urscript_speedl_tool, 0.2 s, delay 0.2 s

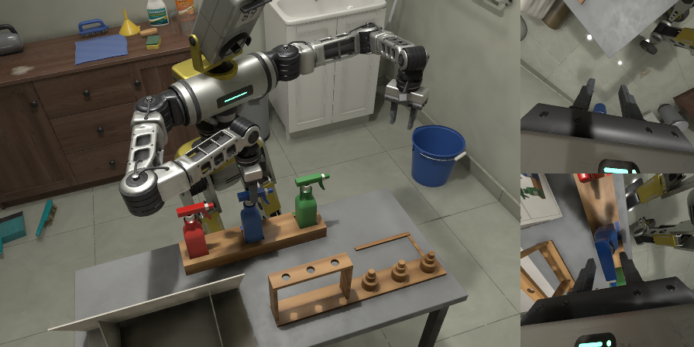R -81 881 904, 0 100 0, -28 0 96, 44. L 371 822 1116, 0 100 0, -81 0 59, 44. Base. Camera 1101, -4 67 74, 100 6 0

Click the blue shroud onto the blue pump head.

speedl(in_tool([0.044, -0.027, -0.104, 0.00, 0.00, 0.00]), a=5) # right
rq_move(154) # right
speedl(in_tool([0.000, 0.000, 0.000, 0.00, 0.00, 0.00]), a=5) # left
rq_move(154) # left
set_base([0.000, 0.000, 0.00])
